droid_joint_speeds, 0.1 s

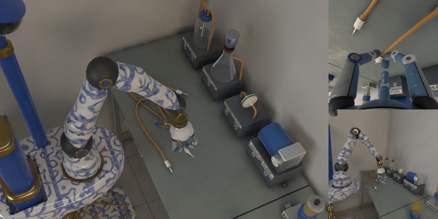R joints -2 15 -10 125 -13 31 -16, 449 -91 73, 14 -18 -97, 94 33 7, 7, tips 0 -16 146, 6 7 142, -5 9 143. Torso joints 516. Base. Camera 9 -750 1440, 26 51 -82, 91 -40 4

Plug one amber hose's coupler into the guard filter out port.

[0.47, 0.12, 0.41, -0.31, 0.32, -0.07, -1.35, 0.96, 0.000, 0.000, 0.000, 0.000, 0.000, 0.000, 0.000, 0.000, 0.000, 0.000, 0.000, 0.000, 0.00]
